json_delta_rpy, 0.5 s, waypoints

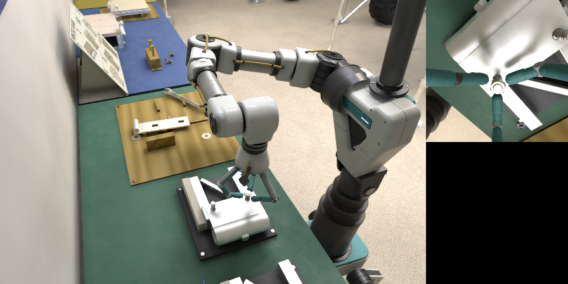R 418 41 54, 0 0 -100, 40 -91 0, 25, tips 0 -19 167, 17 10 167, -16 10 168. Base. Camera 658 509 730, -21 -72 -66, -96 28 0

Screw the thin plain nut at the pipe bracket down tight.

{"arm": {"position": {"x": 0.3, "y": -0.2, "z": 0.3}, "rotation": {"roll": 0.1, "pitch": -0.2, "yaw": 75.9}, "index": {"index_x": 0.1, "index_y": 0.1, "index_z": -0.1}, "middle": {"middle_x": 0.1, "middle_y": 0.0, "middle_z": 0.1}}}
